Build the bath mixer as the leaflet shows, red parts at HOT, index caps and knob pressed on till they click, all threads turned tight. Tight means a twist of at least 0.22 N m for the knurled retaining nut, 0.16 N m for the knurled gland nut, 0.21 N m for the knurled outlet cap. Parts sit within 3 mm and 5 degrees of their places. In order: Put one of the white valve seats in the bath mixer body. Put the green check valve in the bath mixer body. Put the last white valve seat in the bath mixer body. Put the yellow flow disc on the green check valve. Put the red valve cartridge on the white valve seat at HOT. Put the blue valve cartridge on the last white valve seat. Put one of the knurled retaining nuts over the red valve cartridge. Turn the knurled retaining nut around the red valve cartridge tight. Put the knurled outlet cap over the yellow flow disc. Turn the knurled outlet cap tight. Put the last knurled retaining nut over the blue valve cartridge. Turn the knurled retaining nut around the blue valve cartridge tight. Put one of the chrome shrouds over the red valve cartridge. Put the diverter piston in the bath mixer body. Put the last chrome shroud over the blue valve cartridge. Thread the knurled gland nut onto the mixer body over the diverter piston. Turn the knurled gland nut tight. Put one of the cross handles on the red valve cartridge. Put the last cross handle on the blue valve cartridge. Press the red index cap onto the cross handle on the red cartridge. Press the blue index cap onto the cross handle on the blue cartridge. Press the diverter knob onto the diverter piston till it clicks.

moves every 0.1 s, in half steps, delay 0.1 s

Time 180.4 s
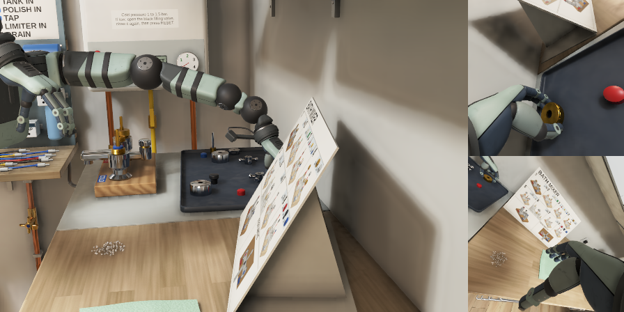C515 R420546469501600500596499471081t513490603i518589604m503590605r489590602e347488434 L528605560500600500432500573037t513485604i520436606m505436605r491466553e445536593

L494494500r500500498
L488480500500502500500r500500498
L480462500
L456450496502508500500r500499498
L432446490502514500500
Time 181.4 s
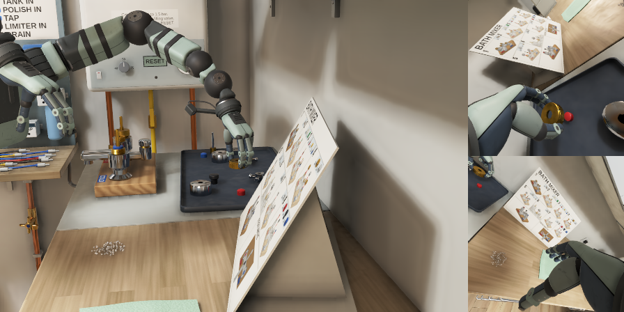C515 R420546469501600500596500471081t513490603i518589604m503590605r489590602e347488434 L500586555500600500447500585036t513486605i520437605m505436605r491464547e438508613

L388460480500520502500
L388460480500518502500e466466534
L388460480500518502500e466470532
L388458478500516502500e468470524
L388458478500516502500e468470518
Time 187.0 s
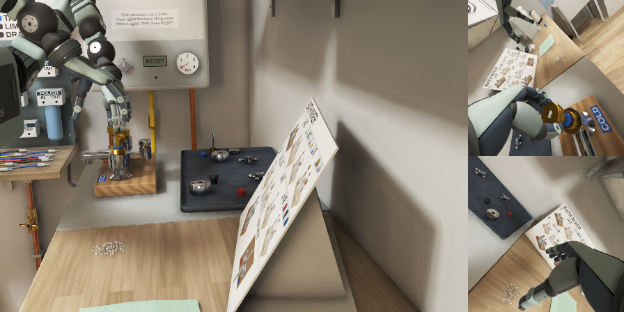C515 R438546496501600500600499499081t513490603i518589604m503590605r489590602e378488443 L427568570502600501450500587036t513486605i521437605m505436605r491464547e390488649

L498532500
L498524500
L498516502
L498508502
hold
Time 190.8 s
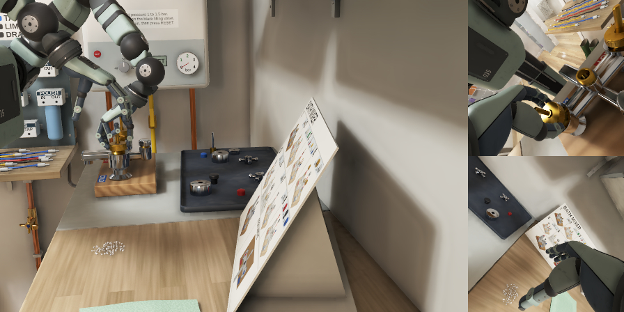C515 R438546496501600500600499499081t513490603i518589604m503590605r489590602e378488443 L428578570502600501600498504038t515486605i520436606m505436605r491464547e410484605

L500500502500456498500t499501500
L500500506496418498500i499499500m500499500
L498500508496400498500t500503500i500498500m500497500
L496498504496392498500t500502500i500498500
L496498500496390498500
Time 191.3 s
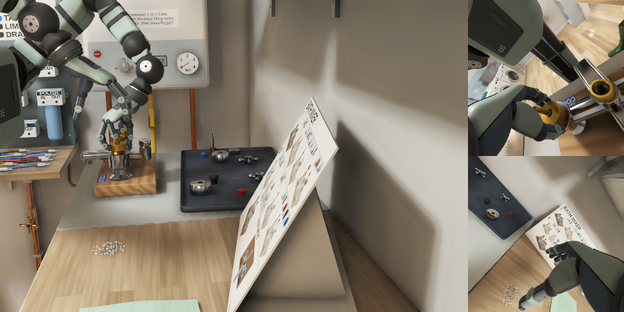C515 R438546497500600500600500499081t513490603i518589604m503590605r489590602e378488443 L428579570503600501582497558043t515489605i520433606m505433605r491464547e410486620

L496498498496390498500
L496498498496390500500t499500500r500501503
L496498500496390500500r500502505
L498498500498394498500t498498500i499502500m500501501r500502508
L500498500498408498500t499495500i499505500m500505501
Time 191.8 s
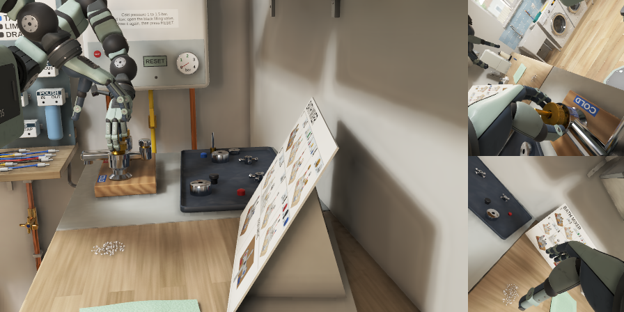C515 R438546497501600500600499499081t513490603i518589604m503590605r489590602e377488443 L427578570502600501492499600045t514490605i521432606m505432605r491466551e399491645

L500498498496432498500m500505500
L498500498498488500500t500495500i500505500m500506500
L498500500502544500500t501497499i500501499m500502499
L500500502504582500500t501490498i500503499m500504498r500499498
L500500502504602502500t500484497i499506499m500506498r500500497
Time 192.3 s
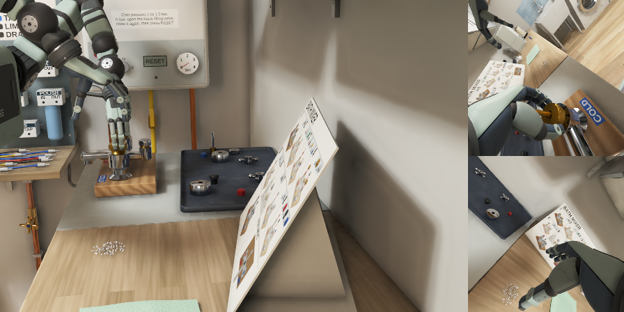C515 R438546496501600500600499499081t513490603i518589604m503590605r489590602e378488443 L427578570503600501478499597039t514487605i520436605m505436606r491466555e396490646

L498498500502608502500t499484497i499508499m500507498
L498498498502610502500t499484497i499509499m500508498r500500498
L498498498504610502500r500500498
L498498498504610500500m500508498r500500498
L498500498502610500500r500500498
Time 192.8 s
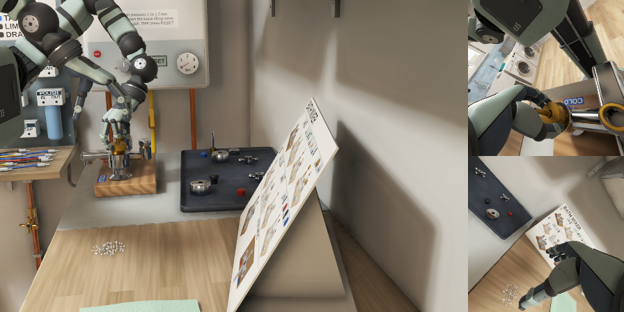C515 R438546497500600500600500499081t513490603i518589604m503590605r489590602e378488443 L428578570502600501572498570036t514485604i520436605m505436605r491466552e407488631

L498498500504606500500t499488498i499506499m500506499
L498498500504592500500t499496500i500502500m500502500r500500501
L498498498504568500500t500501500i500499500m500499500
L498498500500514500500
L498500502498456498500i500499500m500498500
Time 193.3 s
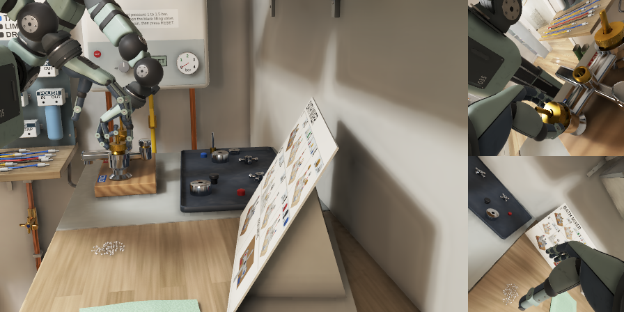C515 R438546496501600500600499499081t513490603i518589604m503590605r489590602e377488443 L427578569502600501600498498039t514487605i520435605m505436605r491466551e408482598

L498500506498418498500t499500500i500499500
L498500508498398498500t500502500i500497500m500497500
L496500504496392498500i500498500
L496498500496390498500
L496498498496390498500
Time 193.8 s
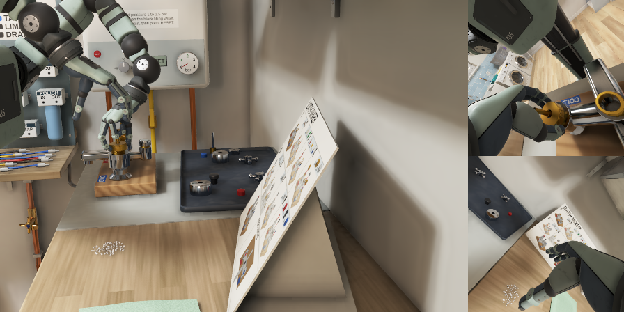C515 R438546497500600500600500499081t513490603i518589604m503590605r489590602e378488443 L428579570503600501568497574044t514489605i520432605m505433605r491466552e408486625

L498498498496392498500t499500500r500500502
L500498500496390498500r500500503
L500498502496394500500t499498500i500502500m500502500r500500504
L498498500496408500500t499495500i500505500m500505500
L498500498498428498500i500505500r500500501
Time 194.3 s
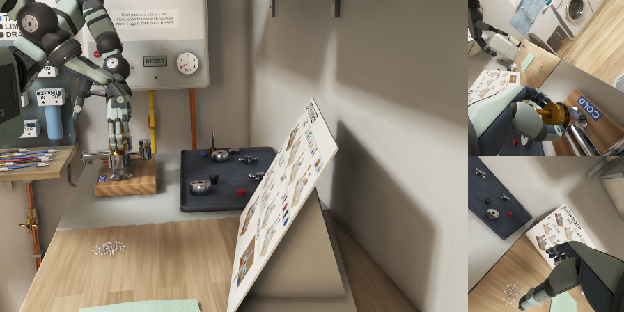C515 R438546497501600500600499499081t513490603i518589604m503590605r489590602e378488443 L427578570502600501474500596043t513489605i520433605m505433605r491466555e397489644

L500500498500460498500t500495500i500505500m501500500
L500498500500486498500t501497500i499501500m500501500
Lt502491499i499503499m500504499r500500498
Lt502484497i499506499m500507498
L498500500500504500500t502483497i499507499m500507498r500500497
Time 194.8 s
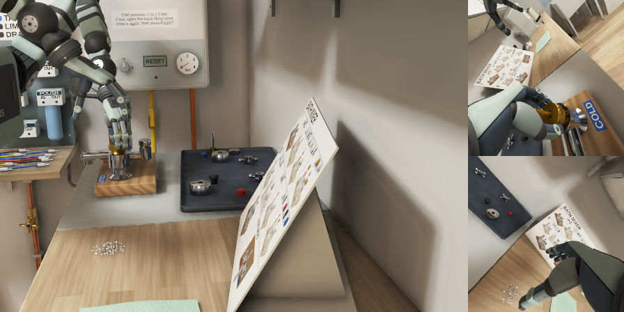C515 R438546496501600500600499499081t513490603i518589604m503590605r489590602e378488443 L427578570503600501450500587038t512486605i520436605m505436605r491466555e395485642

L498500500500528500500t502483497i499509499m500508498
L498498500502558502500r500500498
L498500500504584502500r500500498
L498500500502602502500r500500498
L498500500502608502500
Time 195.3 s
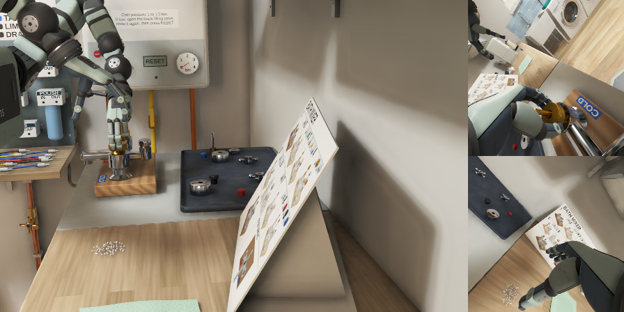C515 R438546497501600500600499499081t513490603i518589604m503590605r489590602e378488443 L428578570502600501497499600036t514486605i520437606m505437605r491466551e397488644

L498500500504610500500t500483496i499509498r500499498e548496430
L498500500504610500500
L498500500504610502500
L498500500504610502500t499484497r500499498
L498500500504606500500t499488498i499507499m500505499
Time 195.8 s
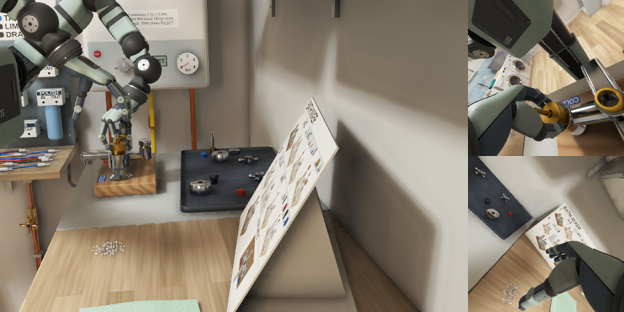C515 R438546497501600500600499499081t513490603i518589604m503590605r489590602e378488443 L428578570502600501585498553036t514485604i520437605m505437605r491465549e408486623

L498498500504592500500t500496500i500502500m500502500r500501500
L498498500504568500500t500501500i500499500m500499500r500501501
L498500500500512498500
L498500502498456498500t499500500i500499500m500499500
L498500506498418498500t499500500m500498500
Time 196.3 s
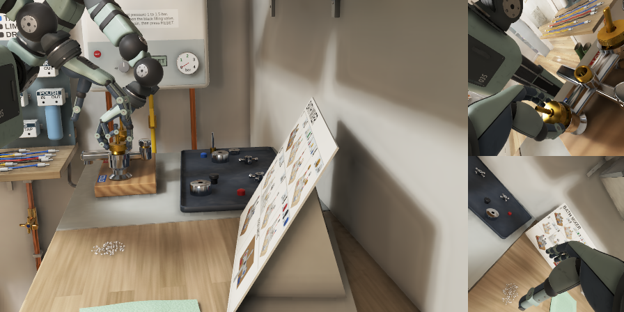C515 R438546496501600501600499499081t513490603i518589604m503590605r489590602e378488443 L428578569503600501600497507040t515487605i521435605m505436605r491466549e408482598

L498500508498398498500t500502500i500497500m500496500
L496498504496392498500t500503500m500498500
L496498500496392498500t500502500m500499500
L496498498496390498500r500500502
L498498498496390498500t499500500r500500504
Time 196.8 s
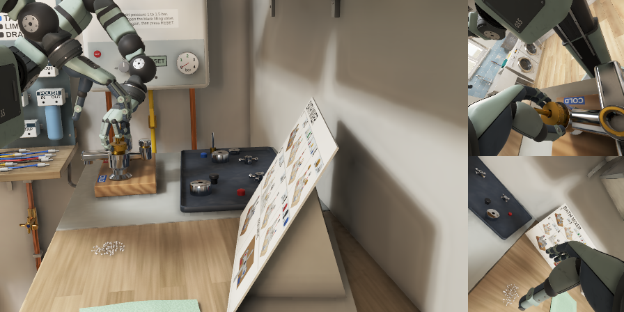C515 R438546497501600500600499499081t513490603i518589604m503590605r489590602e377488443 L428579570503600501551497586045t514490605i521432605m505433605r491466549e406487630

L498498500496392498500i499500500m500499500r500501505
L498500500496394498500t499498500i499502500m500501500r500501505
L500500500496408500500t499495500i500505500m500505500r500500503
L500498500498432500500i500505500
L500498500500488498500t500495500i500505500m500505500
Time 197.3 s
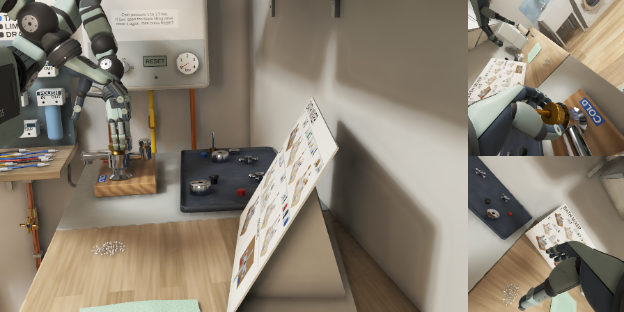C515 R438546497501600500600499499081t513490603i518589604m503590605r489590602e378488443 L427579570502600501461500592040t513487605i520435606m505435605r491466555e396487643

L498500500502544500500t500499500i500501500m500501500
L498500502502582502500t501492499i500503499m500502499r500500499
L498500502502602502500t501486498i499505499m500505499r500500497
L498500500502608500500t501483497i499507499m500507498
L498498498504610500500t500485497i499508499m500508498
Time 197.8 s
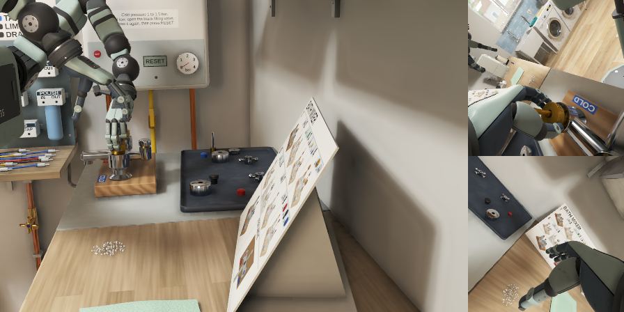C515 R438546497501600500600499499081t513490603i518589604m503590605r489590602e378488443 L428579570502600501518499598037t514485605i520436605m505436605r491466553e399488641

L498498498504610502500t499484497i499510499m500509498r500500498
L498500498504610502500r500500498
L498500500504608502500r500500498
L498498500504606500500t499488498i499507499m500506499
L498498500502592500500t500496500i500502500m500502500r500500501
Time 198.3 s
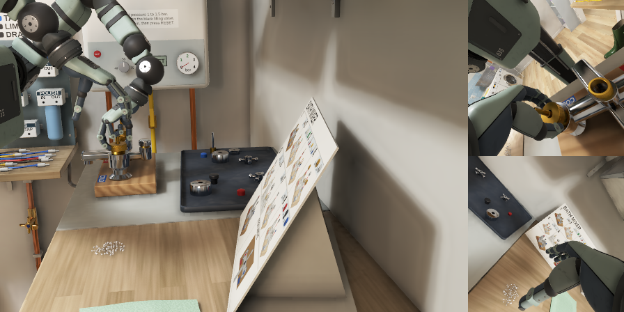C515 R438546497501600500600499499081t513490603i518589604m503590605r489590602e378488443 L428579570502600501594498535036t514485605i520437606m504437605r491466550e409484615

L498498500502568500500t501500500i500499500m500499500
L498498500500512500500t499500500
L498500502500456498500t499500500i500499500m500499500
L498502506498418498500t499501500i500499500m500498500e514520616
L498500506496398498500t500502500i500497500m500496500
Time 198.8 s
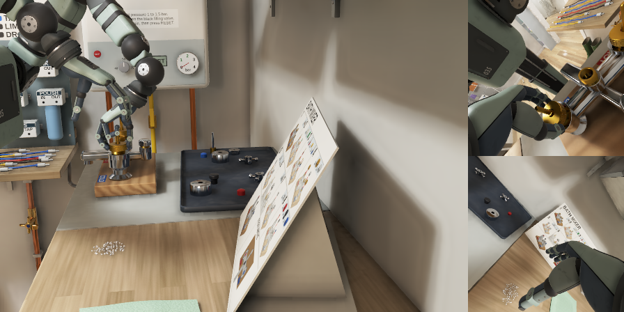C515 R438546496501600500600499499081t513490603i518589604m503590605r489590602e378488443 L428579569503600501598497521040t514488605i520435606m504435605r491466552e408482602

L496498504496392498500t500503500m500497500
L496498500496390498500
L496498498496392498500r500500501
L498498500496390498500t499500500r500500503
L498498500496390498500m501500500
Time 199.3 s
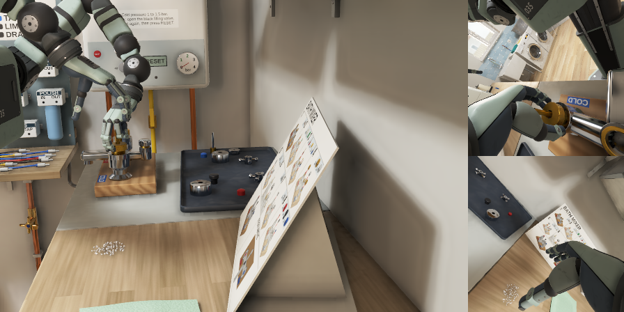C515 R438546497501600500600499499081t513490603i518589604m503590605r489590602e377488443 L427579570503600501533498595046t514490605i520432606m504432605r491466552e403487635

L498498500496394500500t499500499i499502499m501502500r500500503e468500536
L500500500498408500500t500497499i499505499m501505500
L500500500498428498500t500496500i500505500m500505500
L500498498498460498500t500495500i500505500m500502500
Lt500495500i500499500m500499500
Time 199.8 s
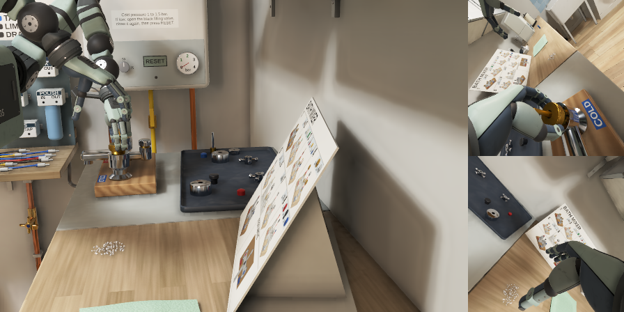C515 R438546496501600500600499499081t513490603i518589604m503590605r489590602e378488443 L427579570502600501452500588040t513488605i520436605m505435606r491466555e395486642

L498498502500498500500t500497500i500501500m500502500
Lt501490499i499504500m500505499r500500498
Lt501485498i499508499m500508498
L498500500500506500500t501485497i499509498m500509497r500500497
L498500500502528500500t501484496i499510498m500510497
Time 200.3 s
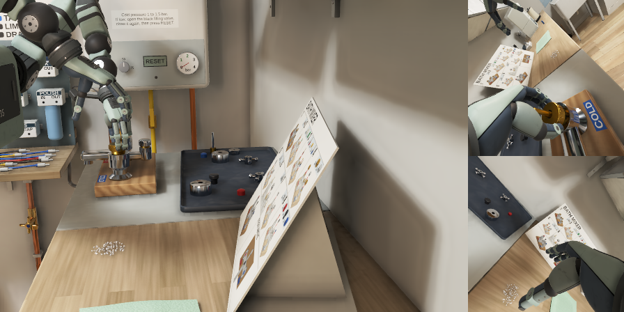C515 R438546497500600500600500499081t513490603i518589604m503590605r489590602e378488443 L427579570502600501450500587037t513486605i520437605m505436605r491466554e395485642

L498500500502556500500r500500498
L498500500502584500500t501483497r500500498
L498498500502602502500m500508498r500500498
L498498500504608502500
L498500500504610500500r500500498
